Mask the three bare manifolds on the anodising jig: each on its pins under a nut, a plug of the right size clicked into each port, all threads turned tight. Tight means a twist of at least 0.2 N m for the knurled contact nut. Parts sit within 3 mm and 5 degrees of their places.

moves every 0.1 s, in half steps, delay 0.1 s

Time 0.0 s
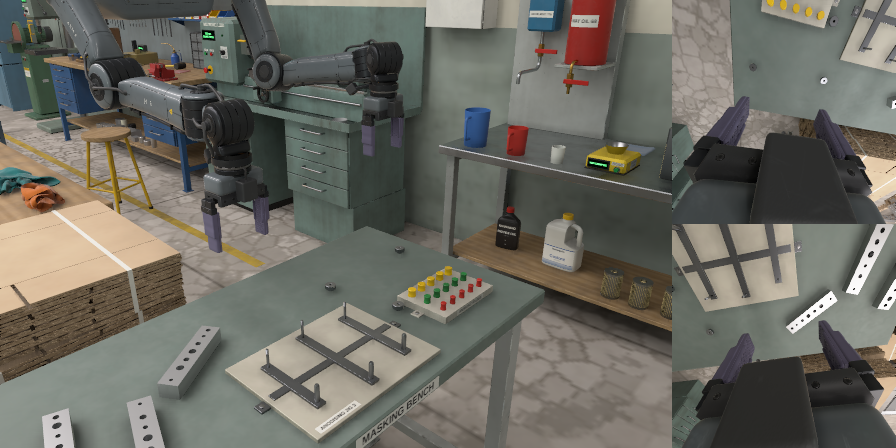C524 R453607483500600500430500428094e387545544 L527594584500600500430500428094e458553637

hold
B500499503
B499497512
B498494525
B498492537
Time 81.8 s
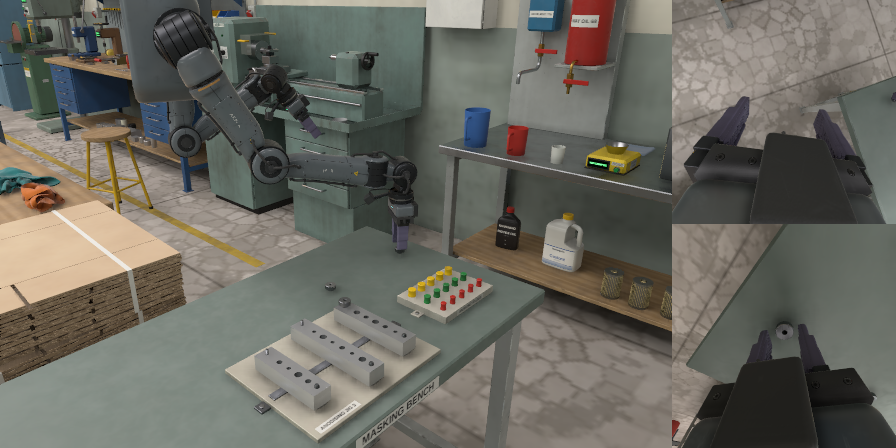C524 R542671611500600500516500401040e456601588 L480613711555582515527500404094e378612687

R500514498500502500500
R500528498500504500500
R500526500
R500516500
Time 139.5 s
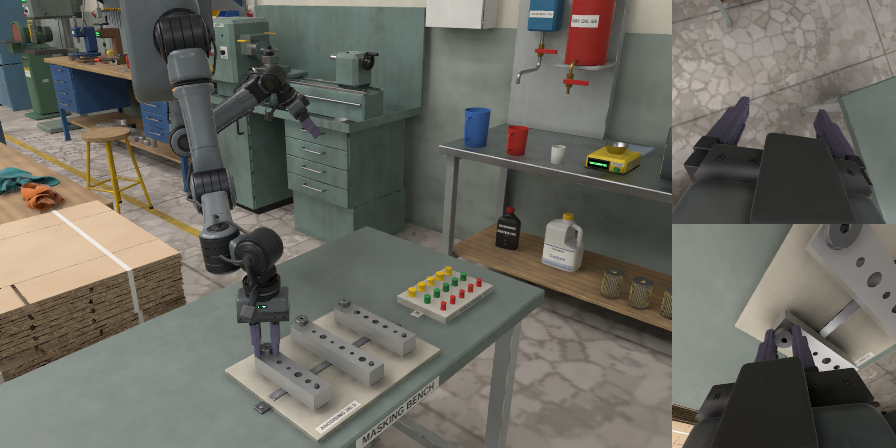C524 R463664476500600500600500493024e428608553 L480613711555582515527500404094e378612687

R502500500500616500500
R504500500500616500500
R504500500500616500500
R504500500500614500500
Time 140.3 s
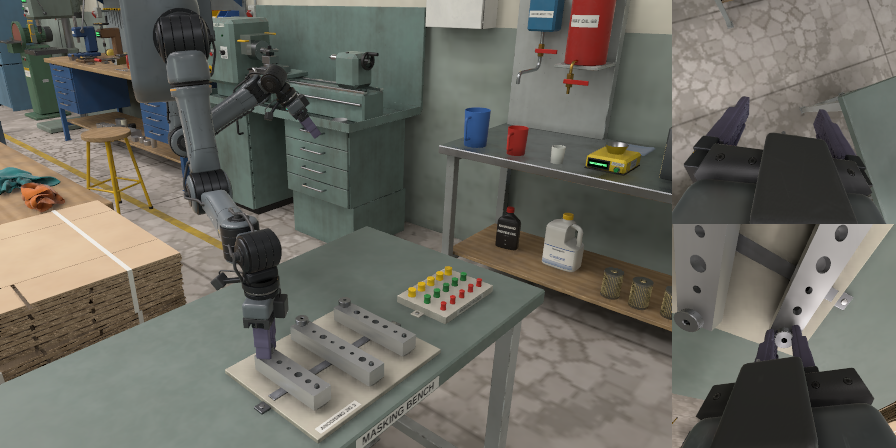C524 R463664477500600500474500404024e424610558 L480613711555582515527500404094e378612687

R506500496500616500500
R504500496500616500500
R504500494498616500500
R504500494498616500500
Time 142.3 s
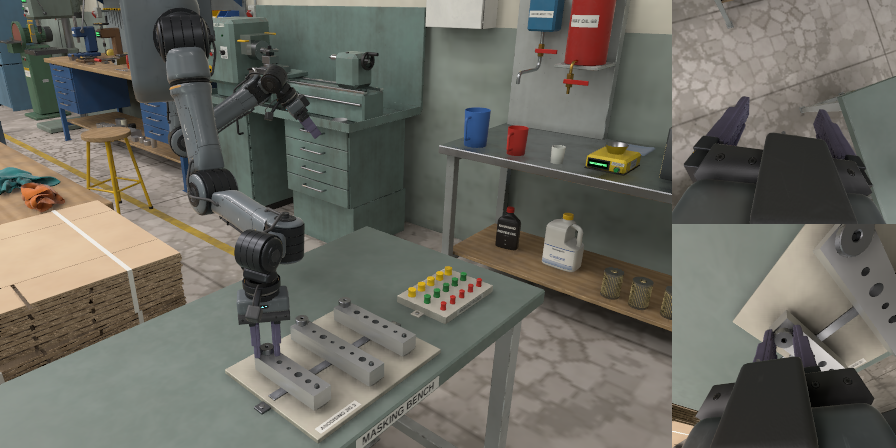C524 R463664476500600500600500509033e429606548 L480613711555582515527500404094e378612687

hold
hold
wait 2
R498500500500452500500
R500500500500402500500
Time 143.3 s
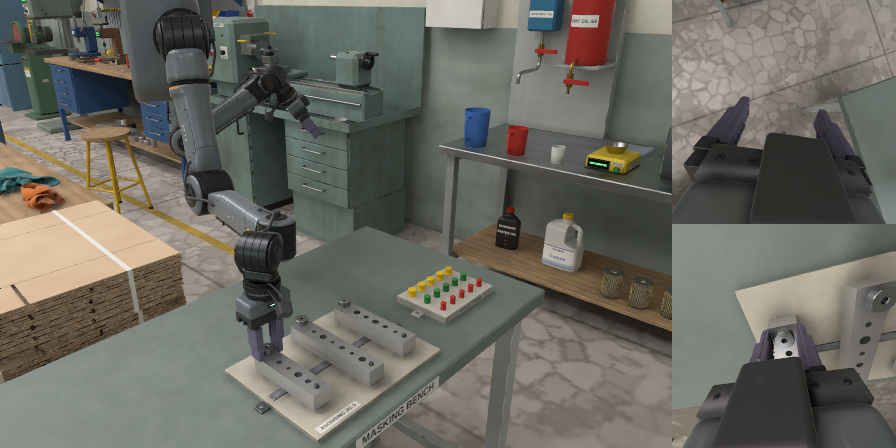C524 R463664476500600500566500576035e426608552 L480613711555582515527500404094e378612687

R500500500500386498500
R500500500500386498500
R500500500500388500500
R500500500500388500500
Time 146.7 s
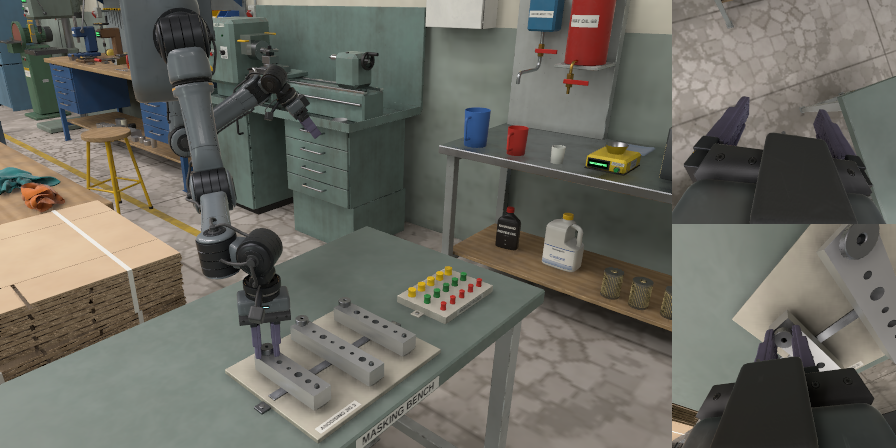C524 R463664476500600500600500509024e429606549 L480613711555582515527500404094e378612687

R502500502500614500500
R504500502500616500500
R504500502500616500500
R504500500500614500500
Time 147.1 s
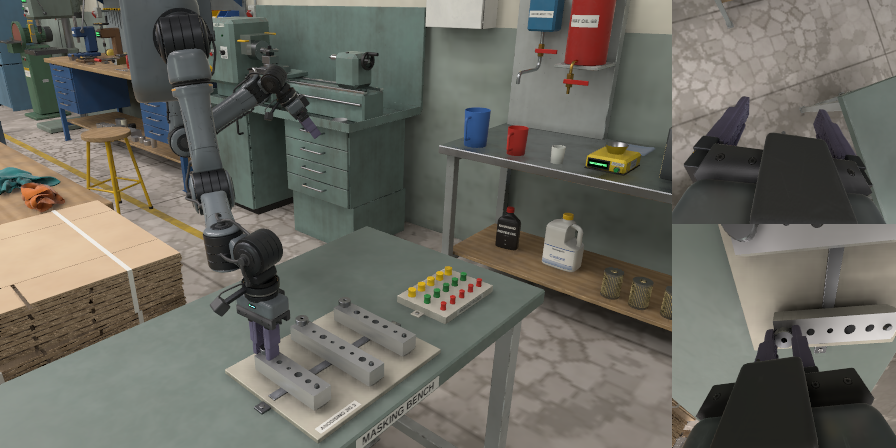C524 R463664476500600500570500429024e427608555 L480613711555582515527500404094e378612687

R506500500500614500500
R506500500500614500500
R506500498500614500500
R506500498500616500500
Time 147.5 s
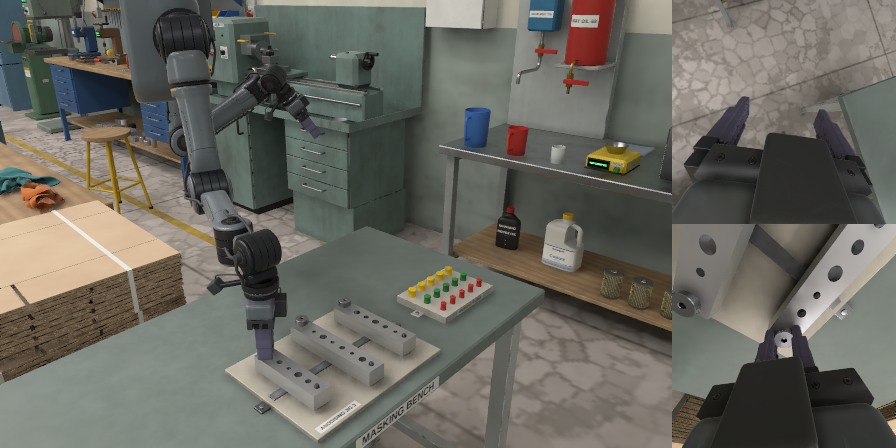C524 R462664477500600500491500400024e425609558 L480613711555582515527500404094e378612687

R506500496500616500500
R506500496500614500500
R506500494500614500500
R506500494498614500500
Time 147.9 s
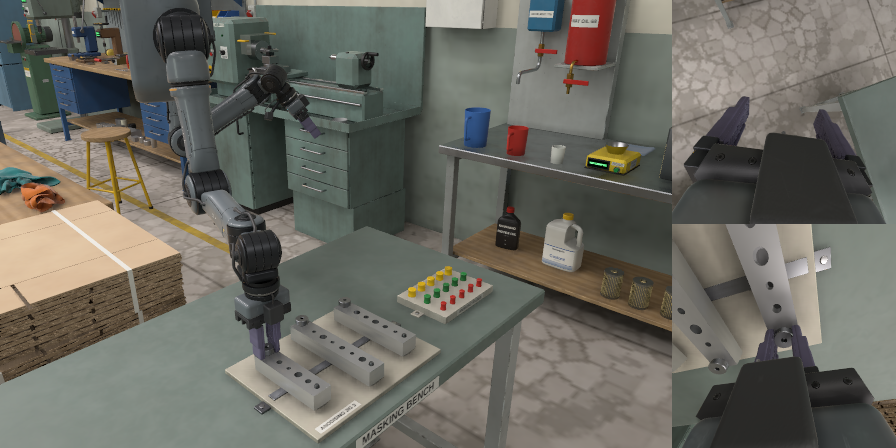C524 R463664477500600501418500443024e424610558 L480613711555582515527500404094e378612687

R504500494498614500500
R504500494498616500500
R502500492498616500500
R502500492498614500500
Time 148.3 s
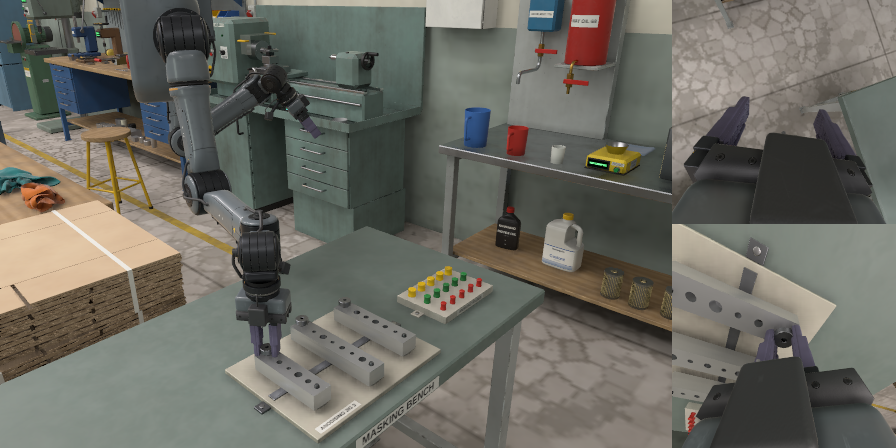C524 R463664477500600501404500527024e424609557 L480613711555582515527500404094e378612687

R500500494498614500500
R500500494500616502500
R500500494500616502500
R498500496500616502500
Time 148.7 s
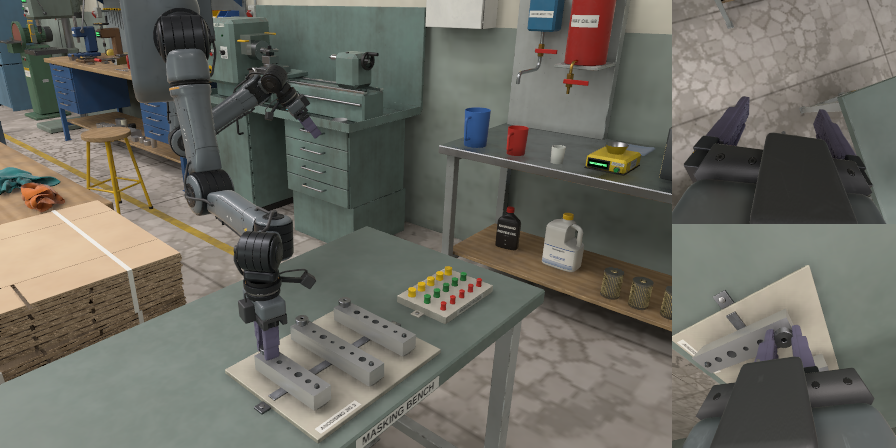C524 R463665477500600500459500591024e426608553 L481613711555582515527500404094e378612687

R498500496500612500500
R500500500500462500500
R500500500500416500500
hold
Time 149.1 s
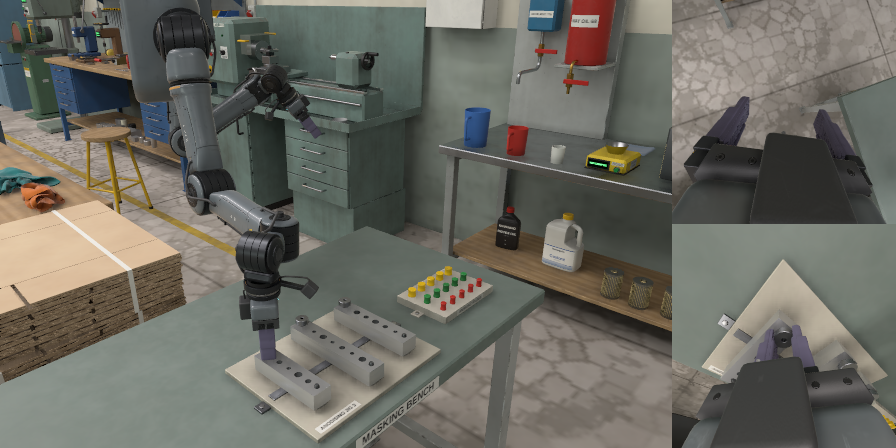C524 R464665477500600500476500597024e427607551 L480613711555582515527500404094e378612687

hold
hold
R498500498500510500500
R500500498500522500500
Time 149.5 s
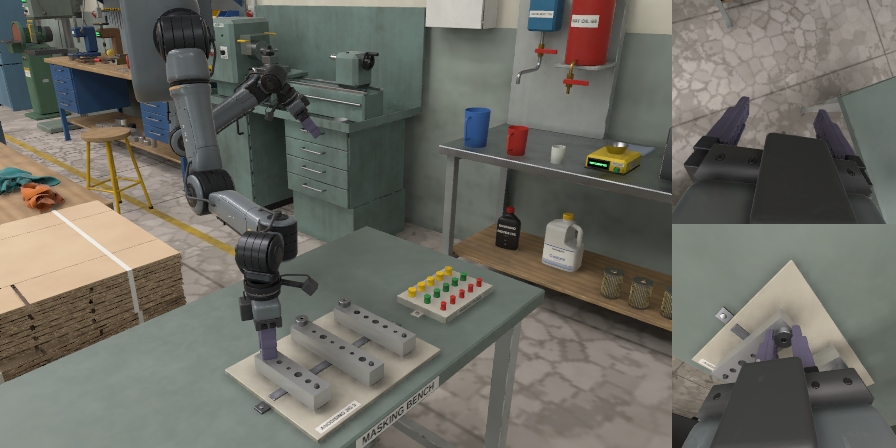C524 R463665477500600500475500597024e426607551 L481613711555582515527500404094e378612687

R500500500500520500500
hold
hold
R500500500500506500512
hold
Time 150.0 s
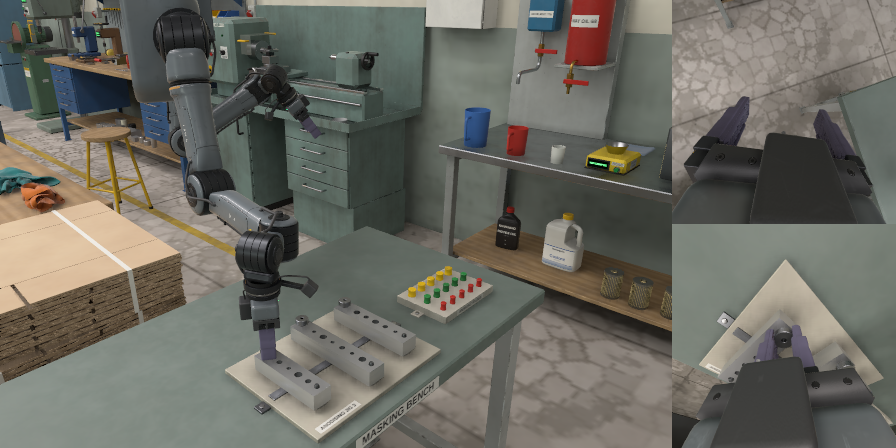C524 R463665477500600500483500598024e427607551 L480613711555582515527500404094e378612687

hold
hold
hold
hold
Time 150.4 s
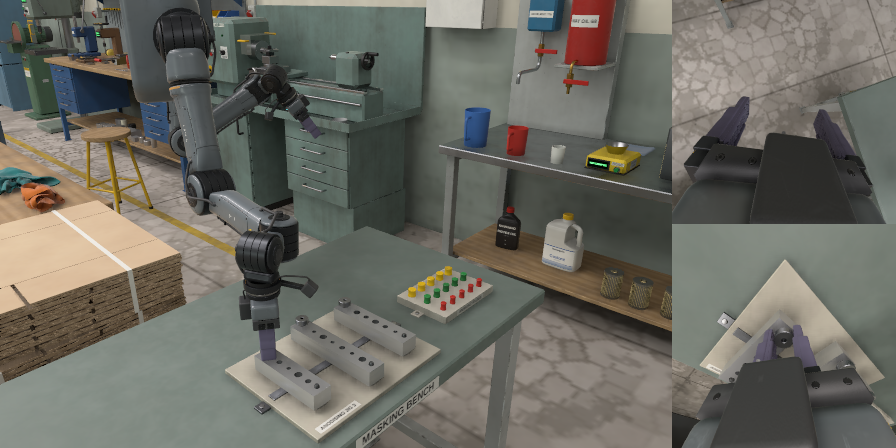C524 R463665477500600500484500599034e427607551 L480613711555582515527500404094e378612687

hold
hold
hold
R500486500
R500476500
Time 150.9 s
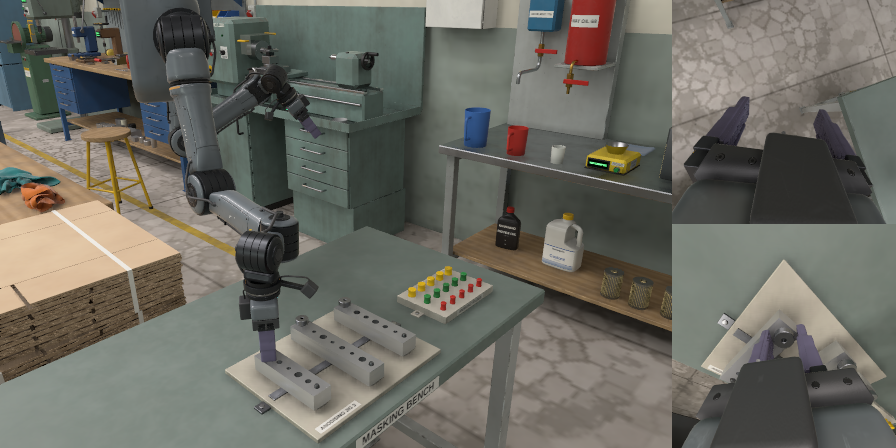C524 R463665477500600500485500599036e427607551 L480613711555582515527500404094e378612687

R500476498
R504482504500496500500
R524490516500480500500
R548498533500460500489
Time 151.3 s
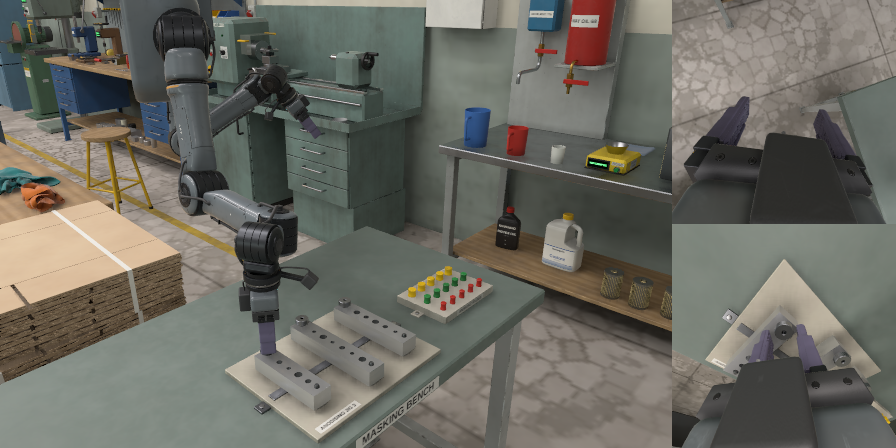C524 R464660477500600500484500599036e423607549 L480613711555582515527500404094e378612687

R575500551500438500500
R595500563500422500500
R605500569500414500500
R607500571500414498500
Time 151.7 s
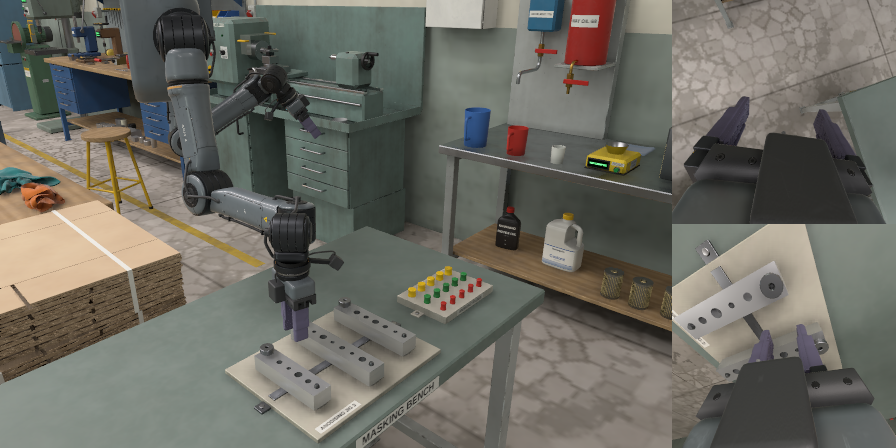C524 R479659487499600500442500582036e426608552 L480613711555582515527500404094e378612687

R607500573502412498500
R607500573502412498500
R607498571500414498500
R605498571500414500500
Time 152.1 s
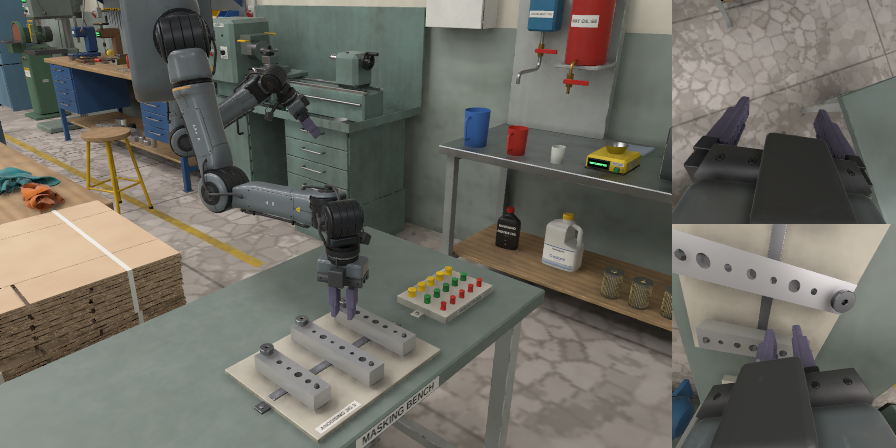C524 R504659504500600500404500527025e435607557 L480613711555582515527500404094e378612687

R605500569500412500500
R607500569500414498500
R607500571500420498500
R601500569500430498500
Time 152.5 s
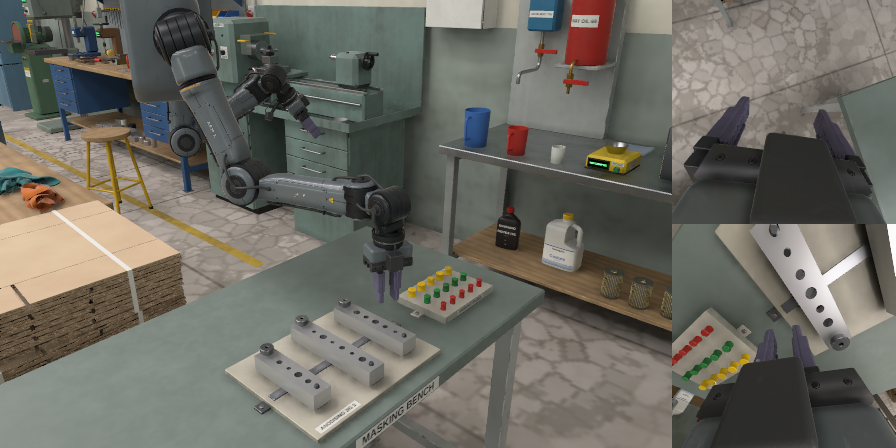C524 R528659519499600500408499460025e448604560 L480613711555582515527500404094e378612687

R587504559500454498500
R569512547502476500500
R544524528
R522532512
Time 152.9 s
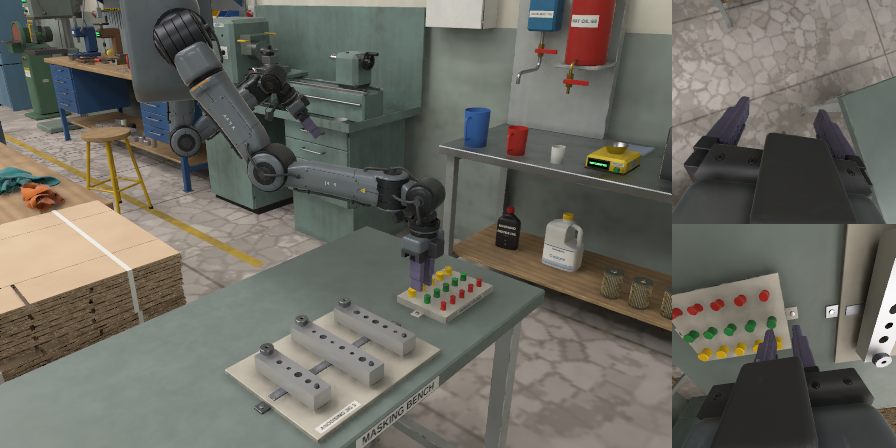C524 R547661533499600500430500428025e463596563 L481613711555582515527500404094e378612687

R506528504
R500516502
hold
hold
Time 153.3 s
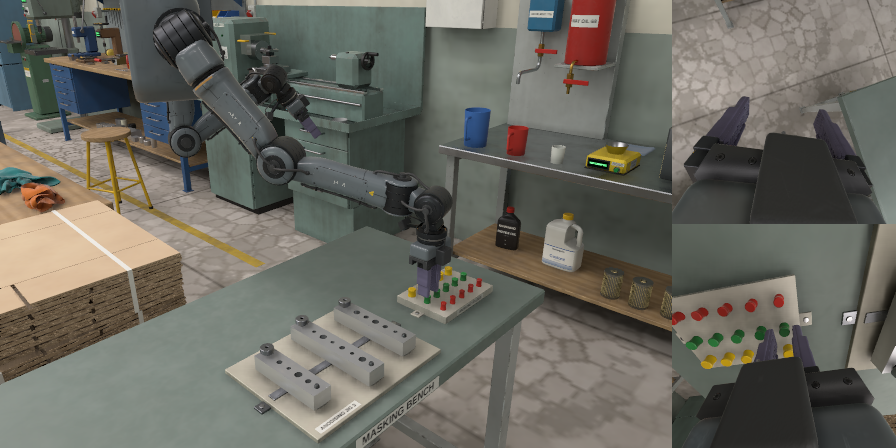C524 R550666534499600500430500428025e467593563 L480613711555582515527500404094e378612687

hold
R498516500
R498530500498502498500
R500526500
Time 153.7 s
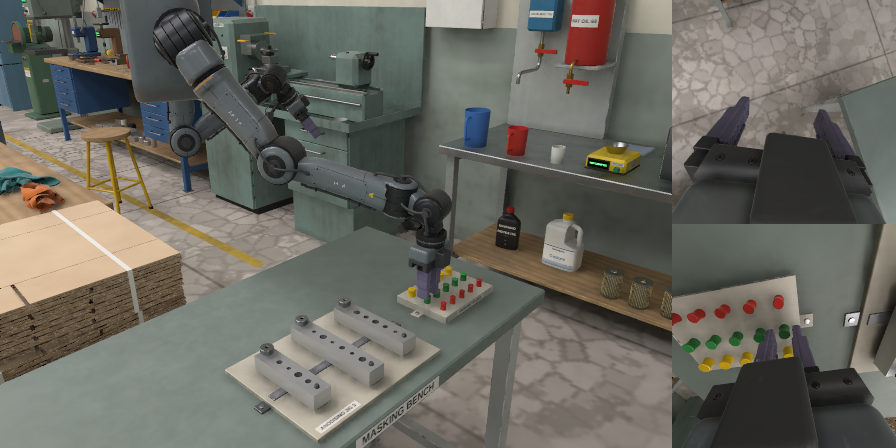C524 R550669534500600500430500428025e467593563 L481613711555582515527500404094e378612687

R500516500500500500500
R502506498
hold
hold
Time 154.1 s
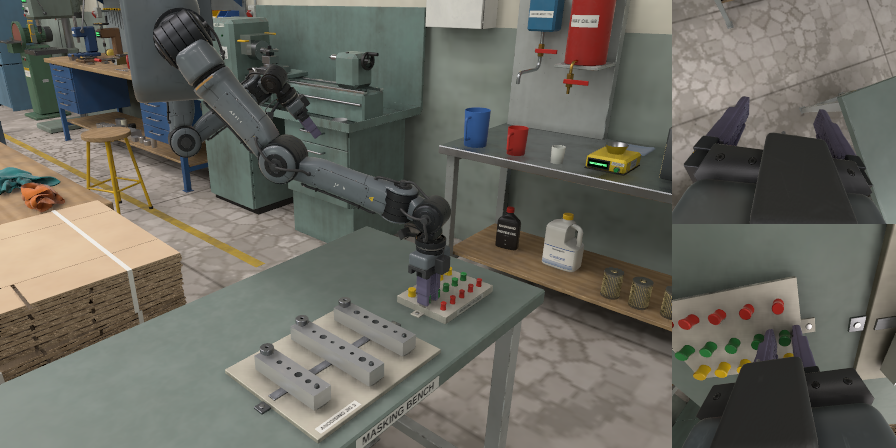C524 R550672534500600500430500429025e468592563 L481613711555582515527500404094e378612687

R498500502500500500475
hold
R500502500
hold
hold
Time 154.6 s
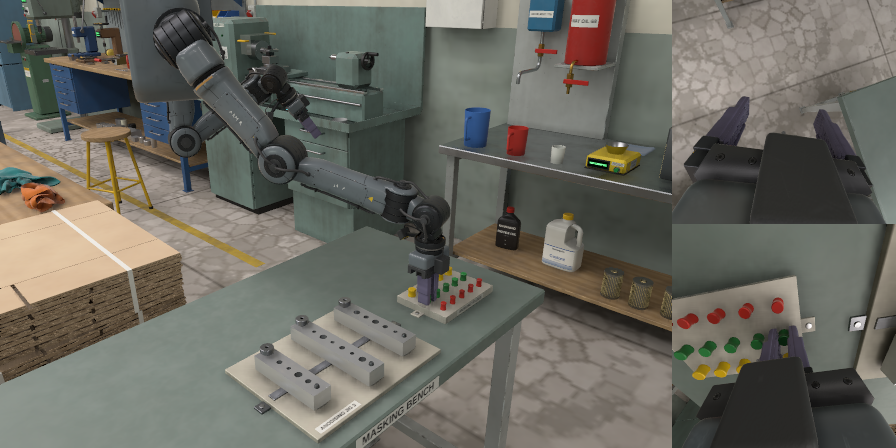C524 R550672535500600500430500429014e468592563 L480613711555582515527500404094e378612687

hold
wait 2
R498482498
R496462494
R482448478
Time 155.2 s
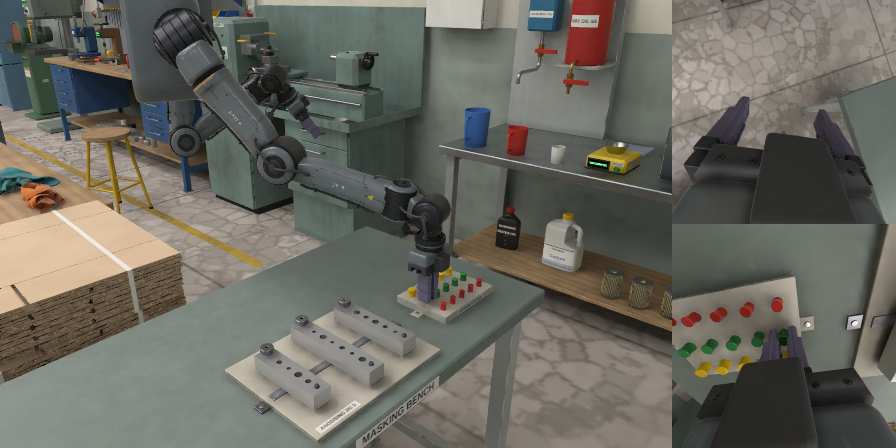C524 R550669534500600500430500429014e467593563 L480613711555582515527500404094e378612687

R464444458
R443462431
R427482411
R419496401
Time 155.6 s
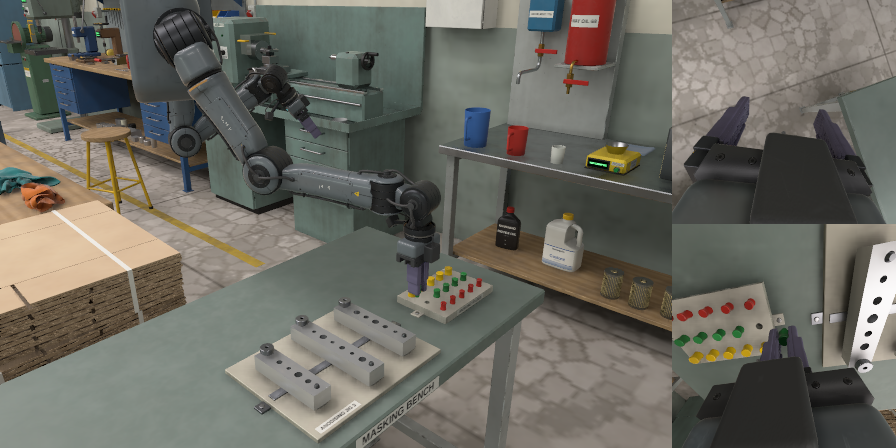C524 R540659523501600500430500429014e459598560 L481613711555582515527500404094e378612687

R417500401
R417500401
R419500401
R419500401
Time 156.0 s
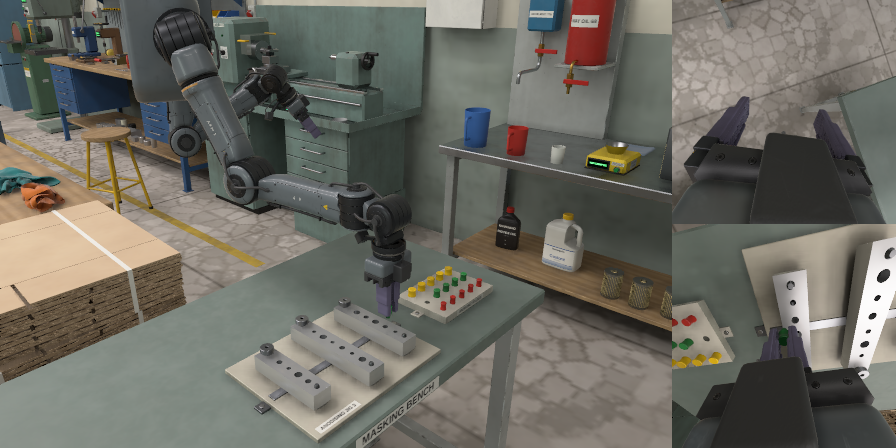C524 R521659501500600500430500429014e449602555 L480613711555582515527500404094e378612687

R419500401
R419500403
R419500403
R419500403
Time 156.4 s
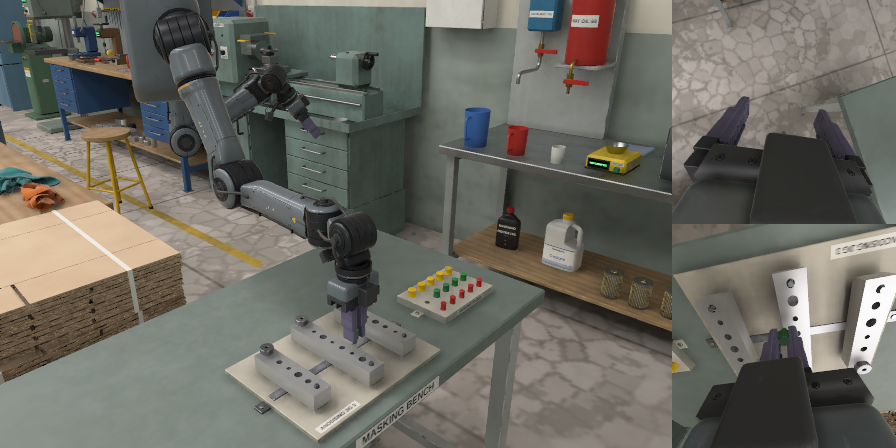C524 R503659479501600500430500429014e443602547 L480613711555582515527500404094e378612687

R421500405
R433500419
R449500437
R468502462
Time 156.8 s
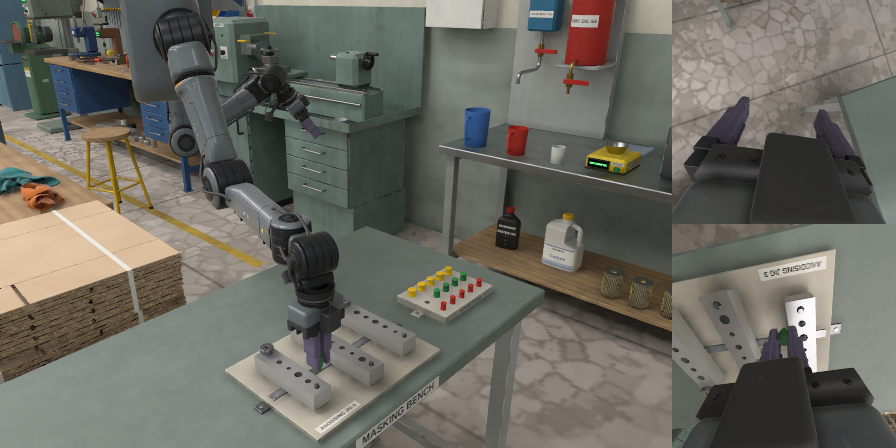C524 R487659459501600500430500429014e440598538 L480613711555582515527500404094e378612687

R484502482
R494504494
R500506500
R500504500
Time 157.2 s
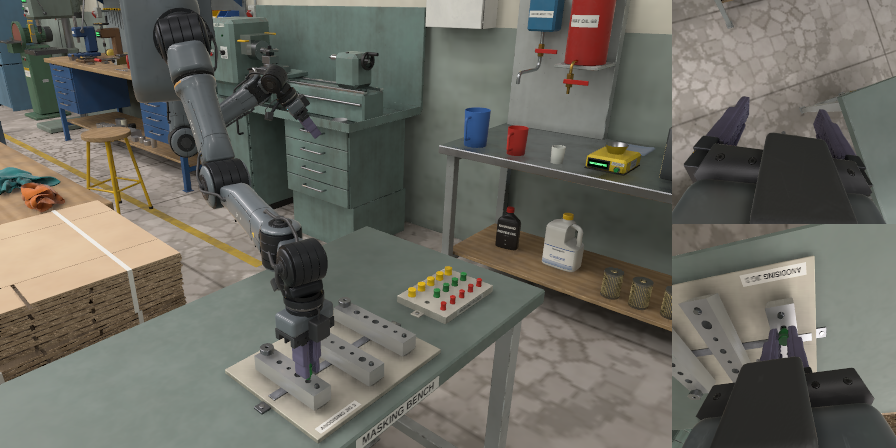C524 R484660455500600500430500429014e439597534 L480613711555582515527500404094e378612687

R500502500
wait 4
R502500502
hold
hold
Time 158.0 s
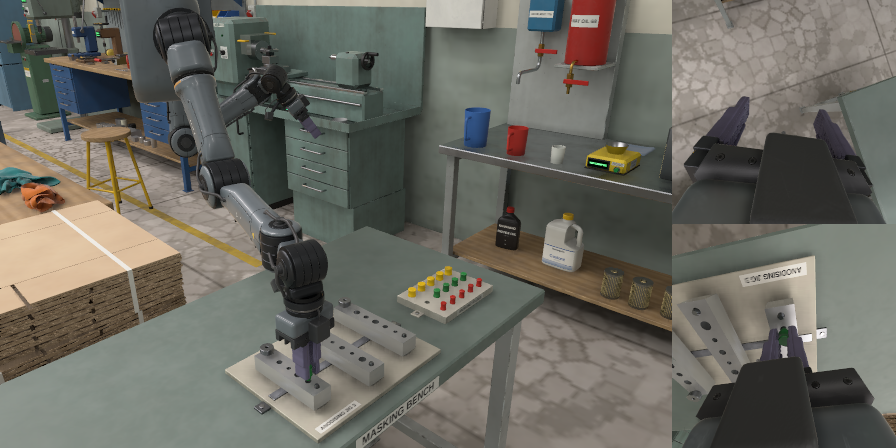C524 R484660455500600500430500429014e439597534 L480613711555582515527500404094e378612687

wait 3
R500502502
R500506502
R500510502
R500510500
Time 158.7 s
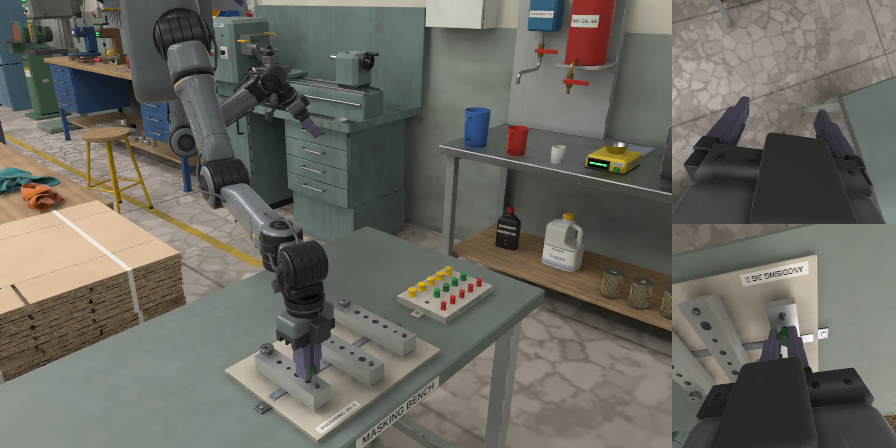C524 R484661456500600500430500429014e439597534 L480613711555582515527500404094e378612687

R500510500
hold
hold
hold
R498514504
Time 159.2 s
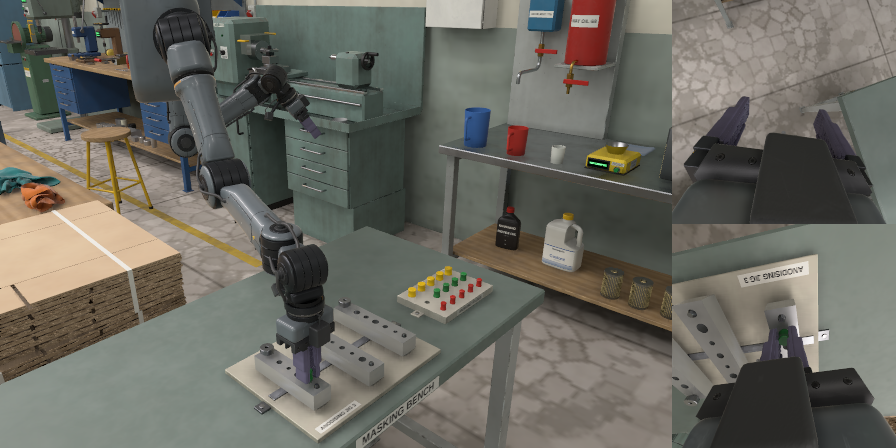C524 R484663456500600500430500429014e439597534 L480613711555582515527500404094e378612687

R496526508
R494532514
R492542520
R490546522
